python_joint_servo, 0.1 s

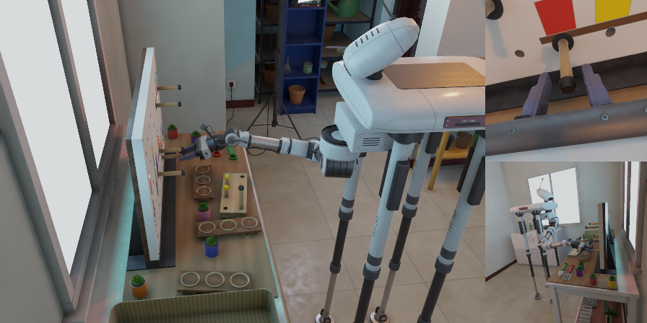R joints 100 62 -83 100 -105 30 -12, 780 -380 113, 95 2 -33, 2 -100 0, 42. Torso joints 618. Base. Camera 679 1201 1116, -8 -83 -55, -100 9 0
arm.servo_j([1.752, 1.090, -1.450, 1.739, -1.833, 0.526, -0.213])
arm.gripper.move(0.042)
torso.move(0.618)
base.move(0.000, 0.000, 0.000)

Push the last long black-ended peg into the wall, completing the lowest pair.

arm.servo_j([1.802, 1.108, -1.459, 1.792, -1.833, 0.573, -0.188])
